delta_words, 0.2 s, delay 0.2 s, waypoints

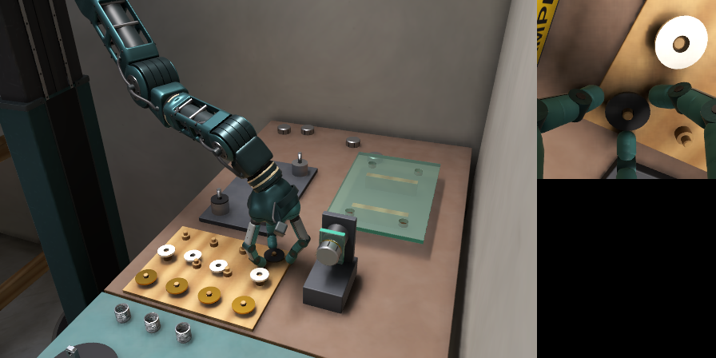R -7 593 732, 0 100 -1, -92 0 39, 46, tips 0 -31 152, 27 15 153, -27 16 152. Base. Camera 619, -2 51 86, 100 3 0

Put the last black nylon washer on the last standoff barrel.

R down 2 ccw 1 close 25t500508500i493495500m507496500 B499500500
